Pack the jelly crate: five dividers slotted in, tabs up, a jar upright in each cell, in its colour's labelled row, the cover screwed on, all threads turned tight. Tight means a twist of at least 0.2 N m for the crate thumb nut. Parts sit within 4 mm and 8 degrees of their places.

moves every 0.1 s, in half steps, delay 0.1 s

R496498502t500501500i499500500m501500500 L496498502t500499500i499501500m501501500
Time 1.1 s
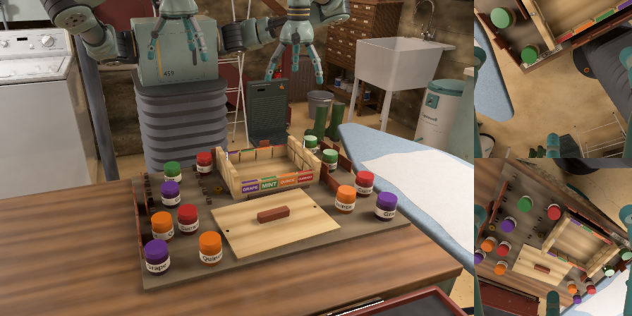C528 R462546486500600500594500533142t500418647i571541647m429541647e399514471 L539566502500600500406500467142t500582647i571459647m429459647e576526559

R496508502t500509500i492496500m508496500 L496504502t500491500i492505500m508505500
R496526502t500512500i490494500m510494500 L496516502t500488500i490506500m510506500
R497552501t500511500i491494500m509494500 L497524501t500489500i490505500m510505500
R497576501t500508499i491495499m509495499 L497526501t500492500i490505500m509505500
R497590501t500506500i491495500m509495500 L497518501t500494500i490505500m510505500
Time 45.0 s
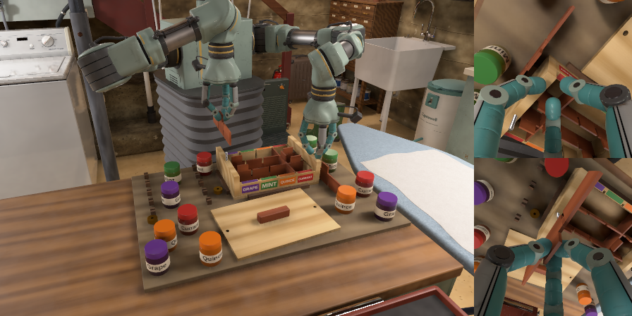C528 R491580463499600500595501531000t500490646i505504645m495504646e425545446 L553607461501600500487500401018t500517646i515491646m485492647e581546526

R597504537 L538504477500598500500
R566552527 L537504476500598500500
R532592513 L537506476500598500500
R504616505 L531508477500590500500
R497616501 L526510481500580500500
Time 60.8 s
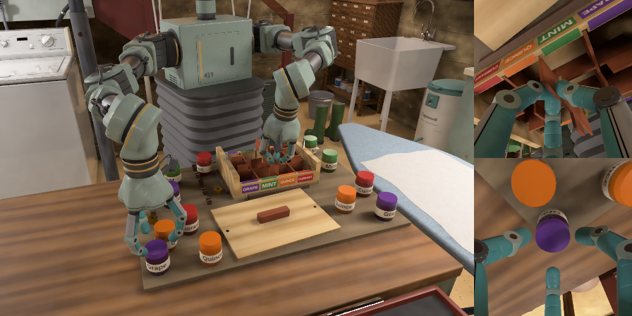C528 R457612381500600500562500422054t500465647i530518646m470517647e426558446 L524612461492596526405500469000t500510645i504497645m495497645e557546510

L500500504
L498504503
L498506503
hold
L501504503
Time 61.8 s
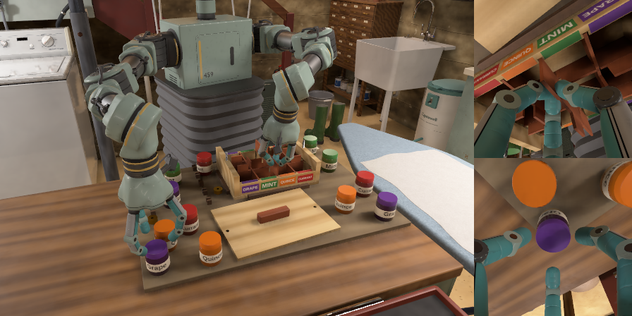C528 R457611382500600500562500422054t500465647i530518646m470517647e426558446 L523614460492596525405500469000t500510645i504497645m495497645e556547510

L500496504
L500488504
L500486504
hold
L501494506
hold
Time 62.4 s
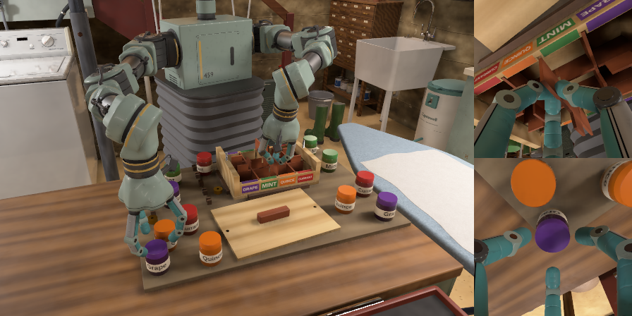C528 R457612381500600500562500422054t500465647i530518646m470517647e426558446 L523612460492596526405500469000t500510645i504497645m495497645e556546510

hold
L502500504
L501502506501500498500
L501504506
L500506504
L500506504
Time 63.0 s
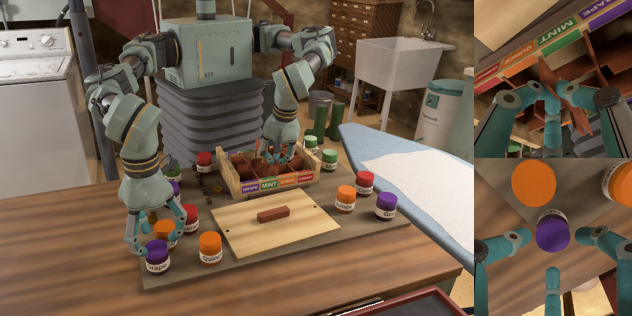C528 R457612381500600500562500422054t500465647i530518646m470517647e426558446 L524613460492596526405501469000t500510645i504497645m495497645e556546510

L500506504
L501504506
L502504504
hold
hold
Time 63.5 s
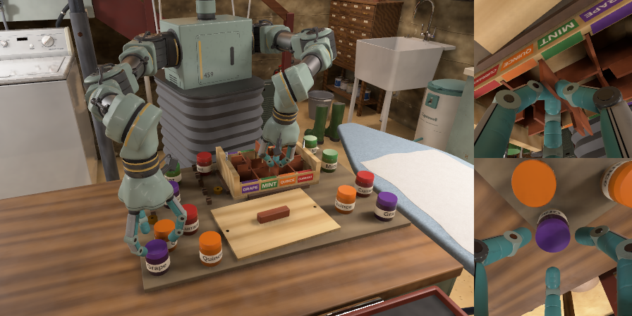C528 R457612382500600500562500422054t500465647i530518646m470517647e426558446 L524615460492596526405501469000t500510645i504497645m495497645e556547510

L500498504
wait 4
L500498507
hold
hold
hold
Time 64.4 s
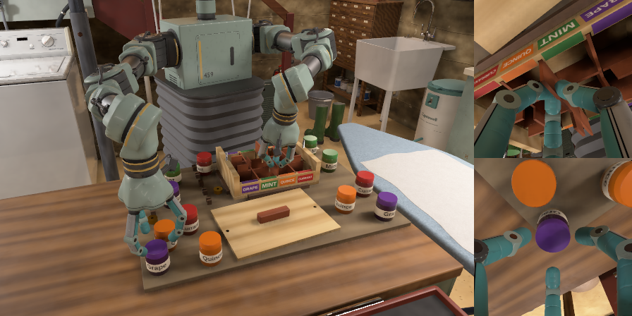C528 R457612382500600500562500422054t500465647i530518646m470517647e426558446 L524615461492596526405501469000t500510645i504497645m495497645e556547510

L500504504
L500512504
L500514504
L501512503
L501508503
L500506504
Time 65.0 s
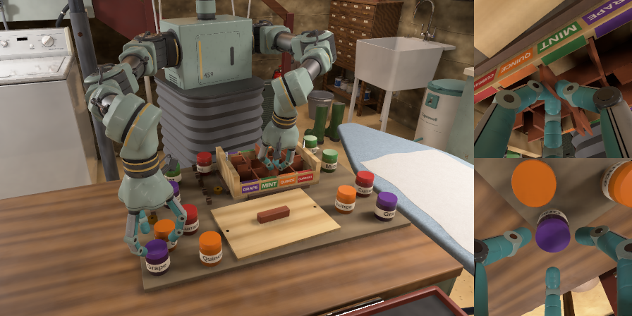C528 R457612382500600500562500422054t500465647i530518646m470517647e426558446 L523617461492596526405501469000t500510645i504497645m495497645e556549510

L500506504
L501506506
hold
hold
hold
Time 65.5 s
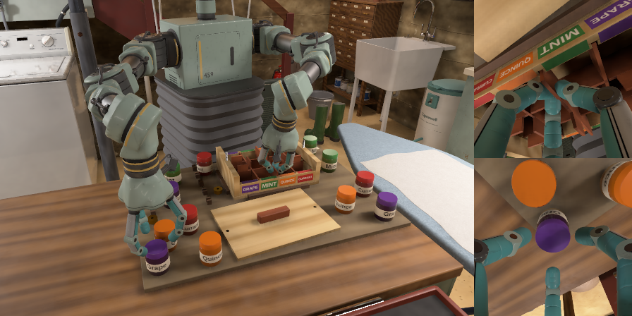C528 R457612382500600500562500422054t500465647i530518646m470517647e426558446 L523619461492596526405501469000t500510645i504497645m495497645e556550510

R500514507500502500500 L500496504t500478486i475515477m527515477
R502530508 Lt500492496i490506494m510506494
R502540508 Lt500501500i501500500m499500500
R500536507 L501496503t500502500i501499500m498499500
R500522507 Lt500503499i502499499m498499499
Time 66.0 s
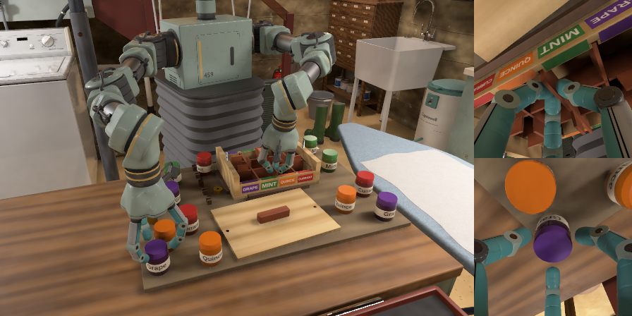C528 R458617382500600500562500421054t500465647i530518646m470517647e426560446 L523619461492596526405501469003t500513646i506496646m493496646e556550510

L501492506t500503499i503499499m497499499e495508497
L503476507t500505500i507496500m494497500
L510456511498502499500i508496501m494497501
L530438519494508498500t500501501
L555434532489516498500
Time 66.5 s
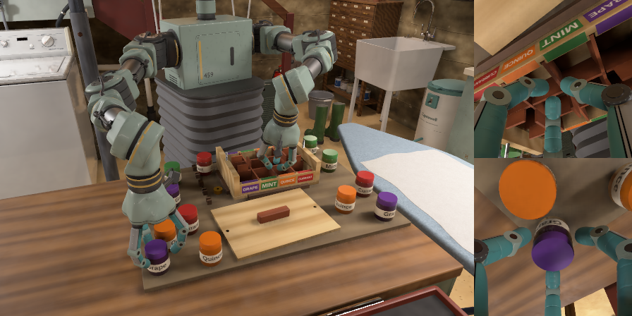C528 R458619382500600500562500421054t500465647i530518646m470517647e425562446 L525615461493596526405501469016t500518646i513492646m487493646e557549510

L583452548485524498500m498499501
L603474558481532497500
L616492564479534499500
L620500564479536499500
L619502563481532500500
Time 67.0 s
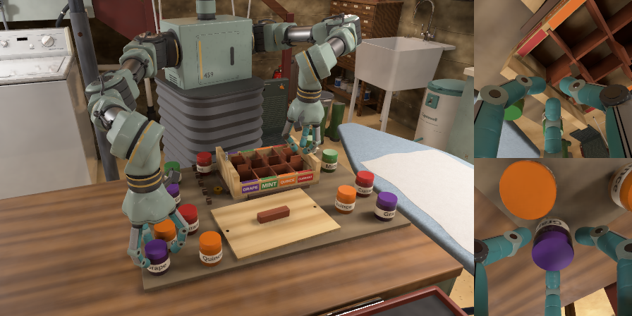C528 R458619382500600500562500421054t500465647i530518646m470517647e425562446 L545607471498599513401500490019t500517646i515491646m485491647e577540523

L611506560482530498500
L588516551484526499500
L564522538488520500500
L534520521493512500500
hold
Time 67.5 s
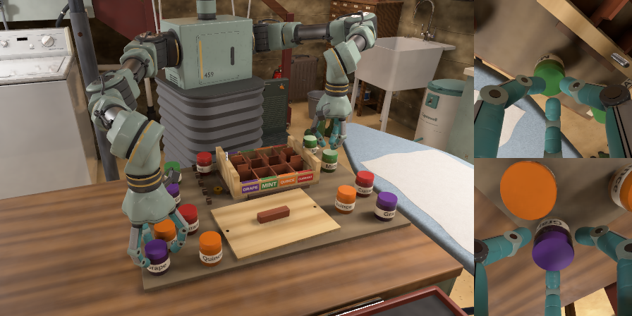C528 R458619382500600500562500421054t500465647i530518646m470517647e425562446 L566611481500600501401500510019t500517646i515491646m485491647e595540543

hold
hold
hold
hold
hold
Rt500505500i493496500m507496500 Lt500509500i508496500m492496500
